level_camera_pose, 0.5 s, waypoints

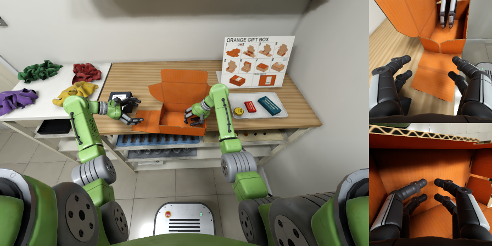R 30 666 465, -47 88 4, -88 -47 7, 14, tips 19 -14 146, 18 15 146, -18 16 146, -18 -15 147. L -238 590 468, 76 56 32, 23 24 -94, 84, tips 18 52 147, 18 -48 147, -18 -49 147, -18 49 147. Base. Head 0 56. Camera 1569, 0 83 56, 100 0 0
R508667366453588504412453507014t500500500i500500500m500500500r500500500 L440647367576556532523524406084t500500500i500500500m500500500r500500500 B500500500 E500500

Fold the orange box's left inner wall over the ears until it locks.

R508669366453588504412453508029t500485504r500492502 L448650380565570530557482420082t500497499i500499500m500500499
